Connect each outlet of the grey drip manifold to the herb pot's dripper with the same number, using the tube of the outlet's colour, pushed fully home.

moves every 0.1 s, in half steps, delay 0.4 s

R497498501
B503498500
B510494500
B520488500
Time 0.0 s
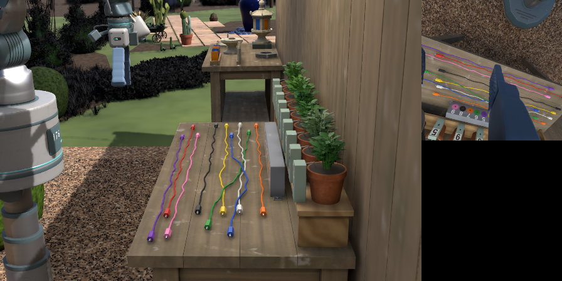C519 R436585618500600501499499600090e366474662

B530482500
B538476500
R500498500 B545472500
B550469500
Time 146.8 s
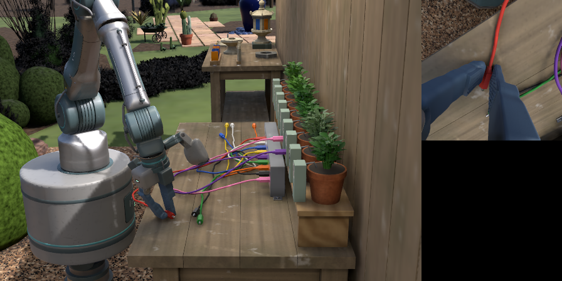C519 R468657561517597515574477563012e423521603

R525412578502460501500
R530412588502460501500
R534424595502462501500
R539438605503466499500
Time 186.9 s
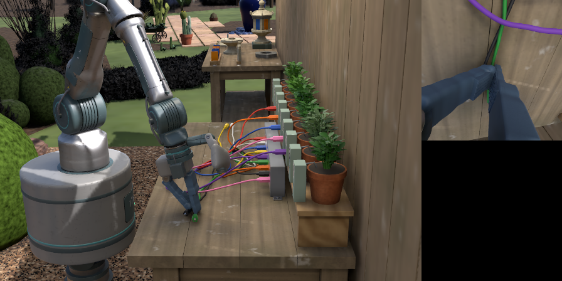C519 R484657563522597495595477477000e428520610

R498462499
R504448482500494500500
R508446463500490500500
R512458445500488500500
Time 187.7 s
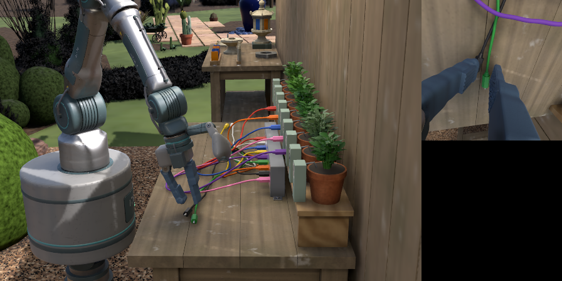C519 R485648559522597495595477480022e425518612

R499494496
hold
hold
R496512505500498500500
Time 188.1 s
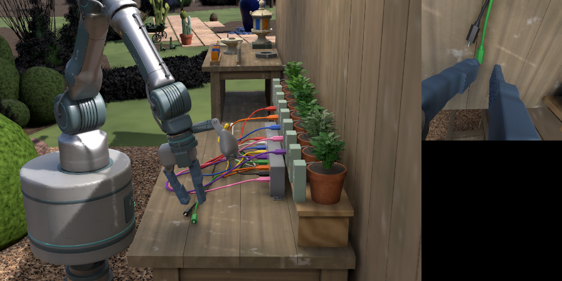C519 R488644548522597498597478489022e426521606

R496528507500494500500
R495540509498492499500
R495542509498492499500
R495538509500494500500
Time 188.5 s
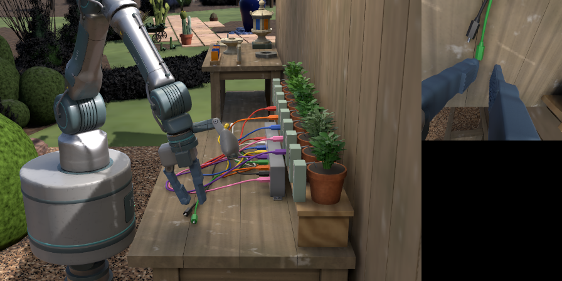C519 R488644547523597498597477490022e426521606

R496530505500496500500
R499522502
R504516501
R516508503
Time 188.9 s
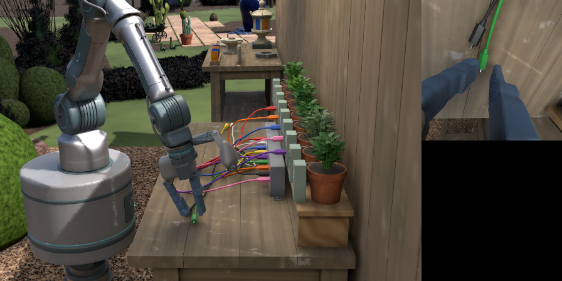C519 R487654549522597499597478496022e429524602

R525500506
R523498512
R515498518
R505500523
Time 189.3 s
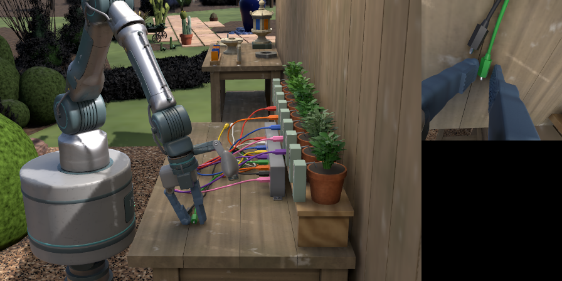C519 R488658549522597499597478496022e431526600

R501502523
R499502516500500500478
hold
hold
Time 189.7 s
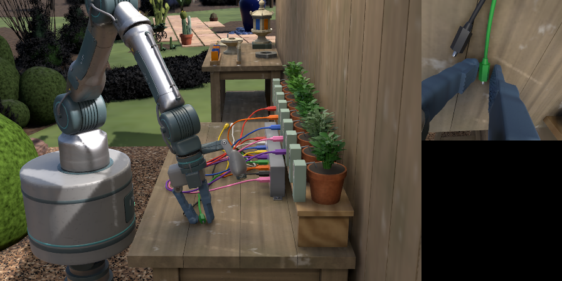C519 R492658552522597499597478497022e434526602

hold
hold
hold
hold
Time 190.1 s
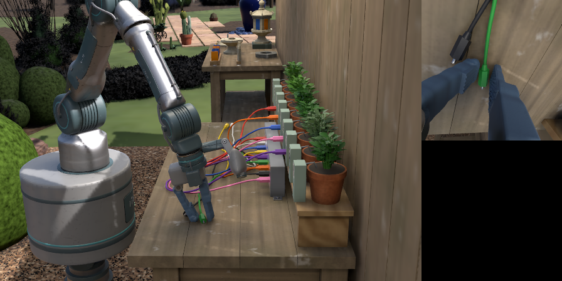C519 R492659553522598499598478497015e434526602

hold
R499482502
R500462500500498500500
R501440498500488500500
R500432494499476502500
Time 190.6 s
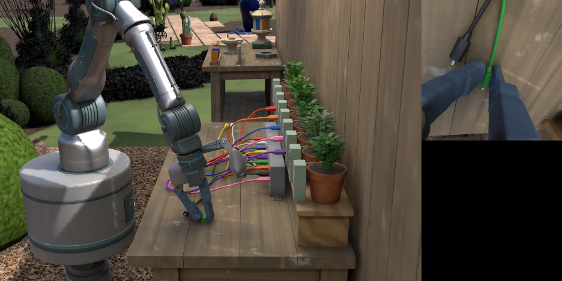C519 R492659554522598499597478497012e434526602

R504436487499462504500
R507448484500450506500
R509452480499442508500
R509452480498440508500
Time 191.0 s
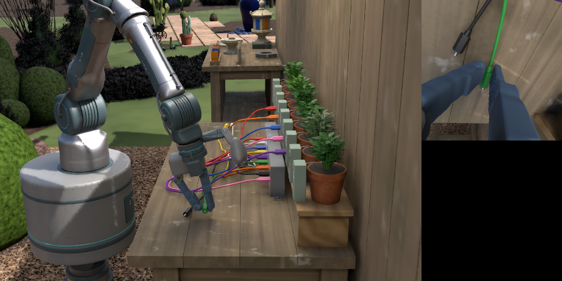C519 R493648553522598501597478506012e430523606

R508450482496438507500
R508448482496438507500
R509450480496440507500
R511454478494442504500
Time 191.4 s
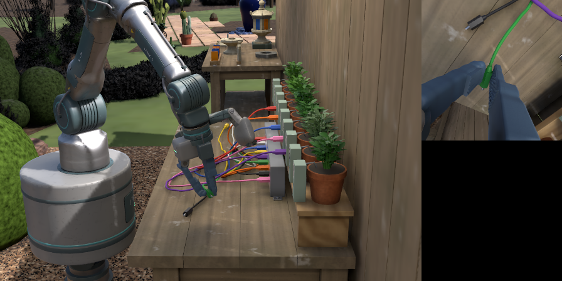C519 R495637548515599507588484545012e431524604

R521460475494444504500
R532466473494446504500
R553480467494450504500
R571492462493454502500
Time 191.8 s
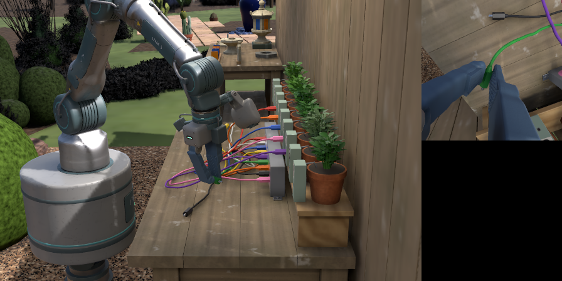C519 R497628544507599509563489577012e433525603

R575500464494462500500
R567504469496470499500
R551504479496478499500
R535502484496486499500
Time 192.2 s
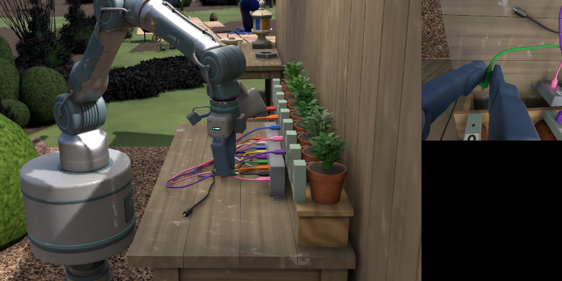C519 R509623536501600506525494597012e443534597

R517498493498492499500
hold
hold
hold
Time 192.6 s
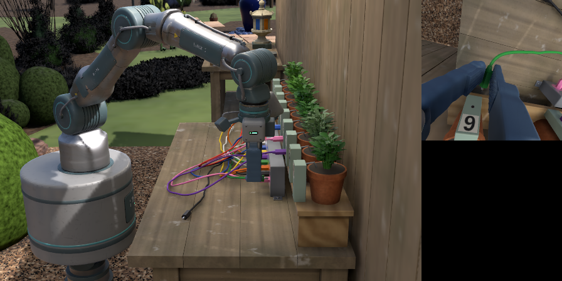C519 R521624531500600504507496600012e452544592

R511502497
R525508494
R534512492
R532508492
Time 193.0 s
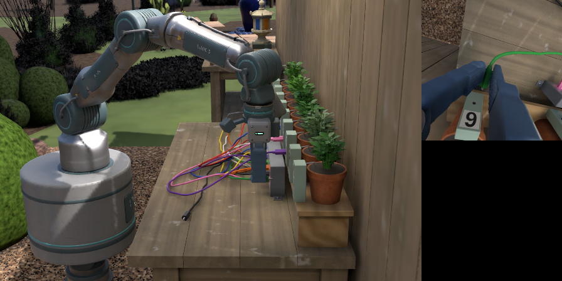C519 R522624531500600504506496600012e452544592

R529502495
R526500498
R519498500
R513496500
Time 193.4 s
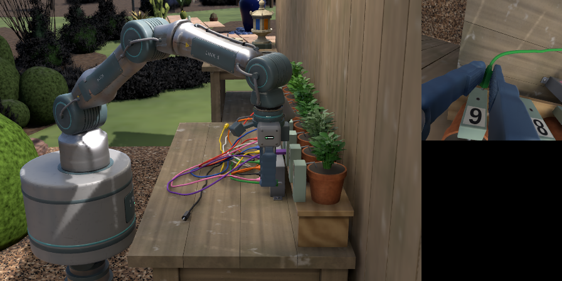C519 R528627529500600504506496600012e456550590

R510496501
R513498500
R517498499
R521498499499500497500
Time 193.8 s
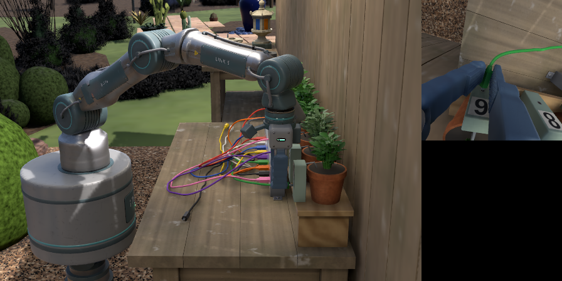C519 R534627528500600504506496600012e461558588

R526498498
R530498497
hold
hold
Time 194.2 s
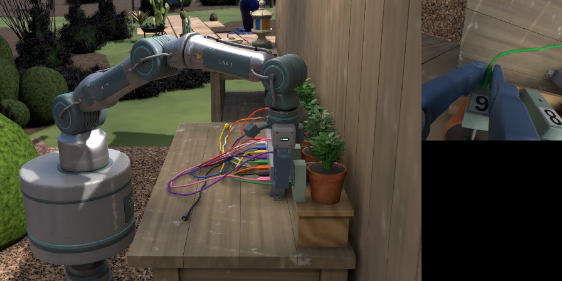C519 R535627528499600505506496600012e463561587

R513498498
R504498499
R497498501
R495498503
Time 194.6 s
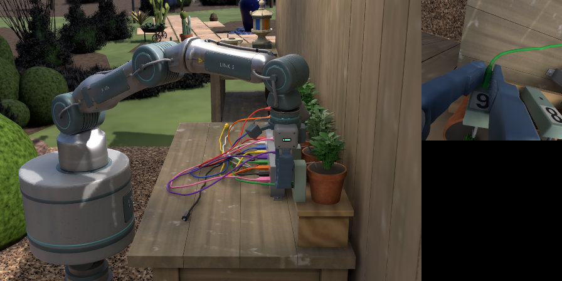C519 R536627528499600505505495600012e464565586

R495498503
hold
hold
R493496502
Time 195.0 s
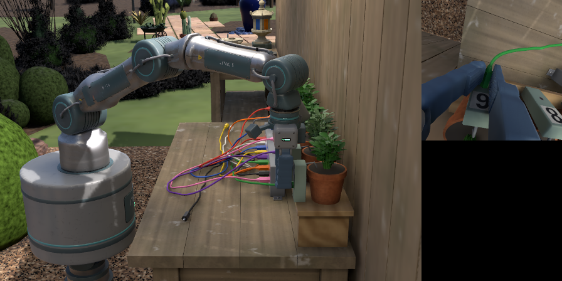C519 R536627528500600504506496600012e463561587

hold
hold
R495496503
hold
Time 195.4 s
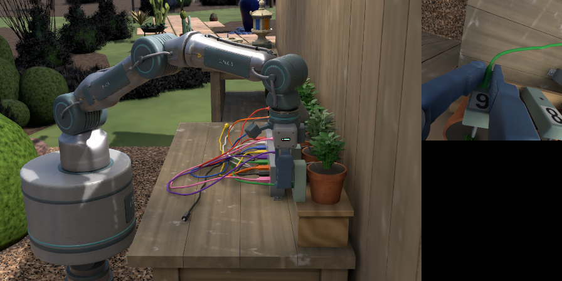C519 R536627528500600504506496600012e462560587

hold
R495496503
R493496502500500500510
R491496501
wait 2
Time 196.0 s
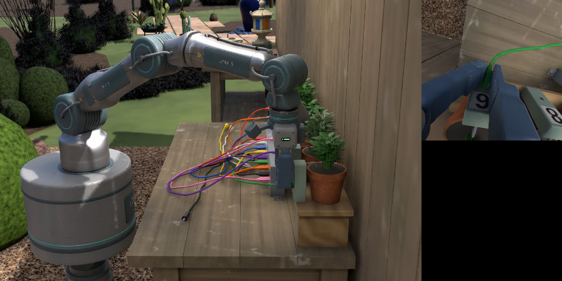C519 R536627528500600504506496600012e462559587

hold
hold
R492490499
R483478501498502499500
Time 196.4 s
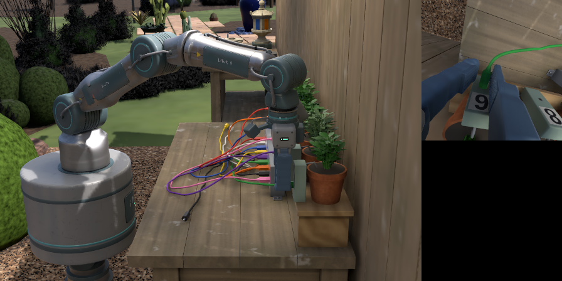C519 R535627528500600504506496600022e462559587

R469466505498508499500
R451460514500518500500
R442470523504532499500
R435486531505544497500
R430498534505552497500
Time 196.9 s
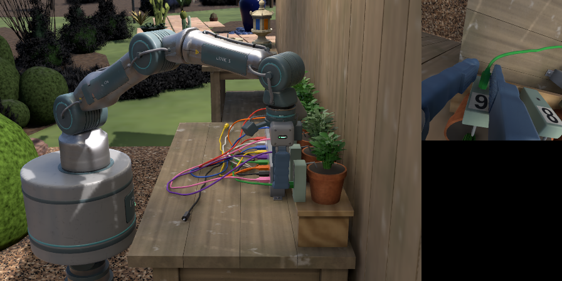C519 R533625529500600504507496600022e461557588

R427502537505558497500
R426502539507560498500
R426504539506558496500
R429506536504556495500
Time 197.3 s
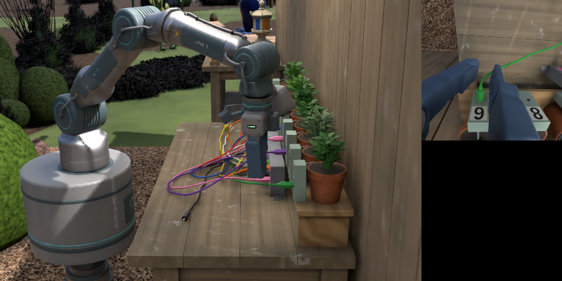C519 R520621533503600506533494594022e451543593

R434510535504556495500
R442518536506556496500
R447526533504556495500
R451532533502556494500
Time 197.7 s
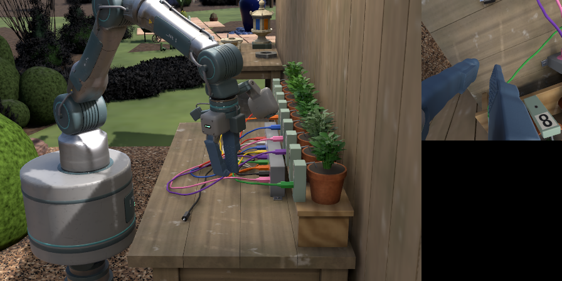C519 R505622541509599507570489570022e438529600

R456538532502556494500
R462542532502554494500
R465544529501552496500
R468540527499548496500
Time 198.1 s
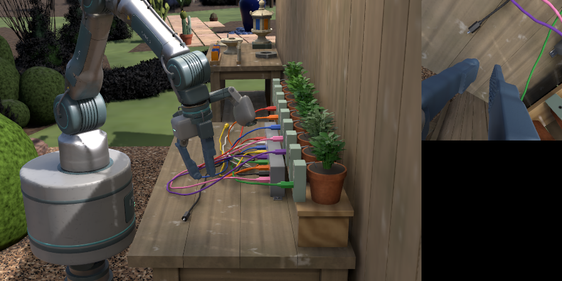C519 R491628548516599505594483529022e426520609

R474534523499542496500
R479526520499534497500
R483520513499524497500
R488512511499516497500
